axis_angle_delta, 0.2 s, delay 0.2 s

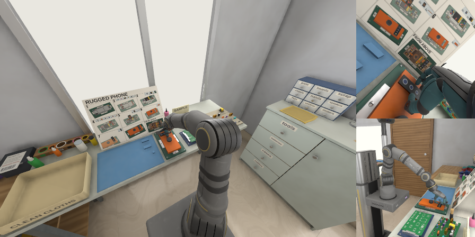R 529 -53 879, 0 0 -100, 100 -8 0, 14, tips 14 21 91, 14 58 92, 5 37 62. Base. Camera 16 119 1441, 69 -35 -63, -46 -89 0

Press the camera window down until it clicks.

position: 0.0 0.0 0.4; gripper: 1.5; thumb: 0.0 0.0 0.0; index: 0.0 0.0 0.0; middle: 0.0 0.0 0.0
base: 0.0 0.0 0.0
